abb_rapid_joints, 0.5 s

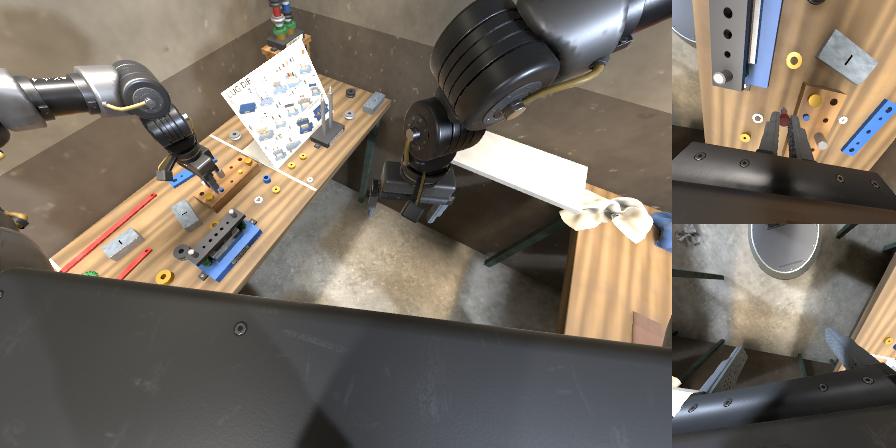R joints 121 11 -112 131 -58 13 -153, 374 -95 298, 0 0 -100, 0 100 0, 110. L joints 95 54 -114 97 -70 0 107, 502 427 154, 1 0 -100, 43 90 1, 13. Torso joints 872. Base. Camera 115 9 699, 48 6 -88, 12 -99 0
T_ROB_R: MoveAbsJ [121.3,11.4,-112.4,131.2,-58.4,13.5,-152.5], vmax, fine, tool0;
T_ROB_R: g_MoveTo 110.0;
T_ROB_L: MoveAbsJ [95.3,53.9,-113.7,96.8,-70.2,0.4,106.9], vmax, fine, tool0;
T_ROB_L: g_MoveTo 13.4;
Set_torso [871.8];
Set_base [0.0,0.0,0.0];

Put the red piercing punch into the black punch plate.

T_ROB_R: MoveAbsJ [121.4,11.4,-112.4,131.2,-58.4,13.5,-152.5], vmax, fine, tool0;
T_ROB_L: MoveAbsJ [99.2,64.1,-115.0,125.4,-74.0,-6.3,124.0], vmax, fine, tool0;
T_ROB_L: g_MoveTo 0.0;
